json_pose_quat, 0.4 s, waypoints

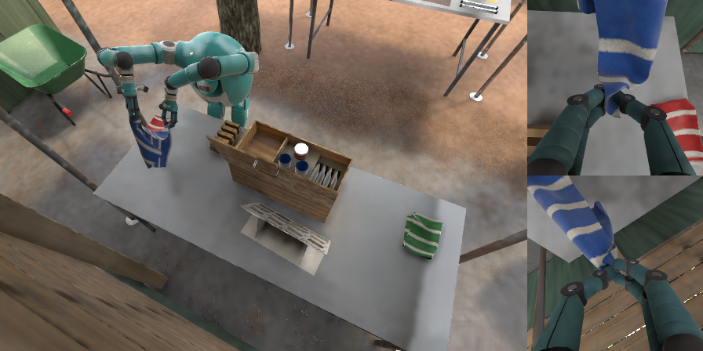R 591 -157 456, 59 7 -81, 45 80 40, 0, tips 0 -7 145, 12 5 147, -12 4 147. L 444 -136 221, 61 -11 -78, -20 -98 -2, 0, tips 0 4 145, 12 -2 147, -12 -3 146. Base. Camera 1249 650 1382, -47 -15 -87, -25 97 -3
{"right": {"position": [0.591, -0.157, 0.456], "rotation": [0.283, 0.291, 0.904, 0.132], "gripper": 0.000, "thumb": [0.000, -0.007, 0.145], "index": [0.012, 0.005, 0.147], "middle": [-0.012, 0.004, 0.147]}, "left": {"position": [0.444, -0.136, 0.221], "rotation": [0.023, 0.939, -0.096, 0.330], "gripper": 0.000, "thumb": [0.000, 0.004, 0.145], "index": [0.012, -0.002, 0.147], "middle": [-0.012, -0.003, 0.146]}, "base": [0.000, 0.000, 0.000]}

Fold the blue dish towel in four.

{"right": {"position": [0.591, -0.157, 0.458], "rotation": [0.281, 0.286, 0.907, 0.132], "thumb": [0.000, 0.010, 0.137], "index": [0.012, -0.008, 0.140], "middle": [-0.012, -0.009, 0.140]}, "left": {"position": [0.444, -0.135, 0.221], "rotation": [0.024, 0.937, -0.097, 0.334], "thumb": [0.000, -0.025, 0.126], "index": [0.012, 0.022, 0.132], "middle": [-0.012, 0.019, 0.133]}}
